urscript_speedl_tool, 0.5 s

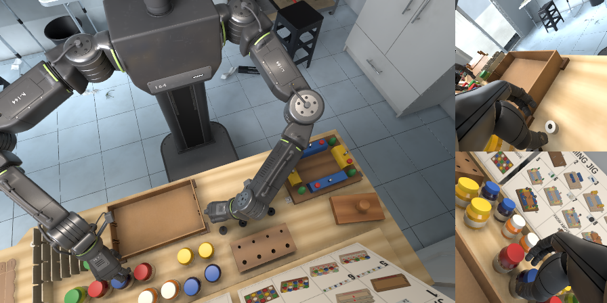R -317 772 12, 1 100 0, 59 -1 -81, 34, tips 12 16 104, 20 62 105, 5 63 105, -9 34 56, -18 33 50. L -37 821 173, 0 100 0, 100 0 -5, 37, tips 12 -13 105, 20 -67 106, 5 -59 103, -9 -34 55, -18 -32 50. Base. Camera 845, -1 90 44, 100 1 0

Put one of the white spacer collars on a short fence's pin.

speedl(in_tool([0.000, 0.000, 0.000, 0.00, 0.00, 0.00]), a=5) # right
rq_move(145) # right
set_thumb([0.000, 0.000, 0.000]) # right
set_index([0.000, 0.000, 0.000]) # right
set_middle([0.000, 0.000, 0.000]) # right
set_ring([0.000, 0.000, 0.000]) # right
set_little([0.000, 0.000, 0.000]) # right
speedl(in_tool([0.000, 0.000, 0.000, 0.00, 0.00, 0.00]), a=5) # left
rq_move(65) # left
set_thumb([0.000, 0.036, -0.004]) # left
set_index([-0.009, -0.032, -0.006]) # left
set_middle([0.001, 0.030, -0.067]) # left
set_ring([0.000, 0.000, 0.000]) # left
set_little([0.000, 0.000, 0.000]) # left
set_base([0.000, 0.000, 0.000])
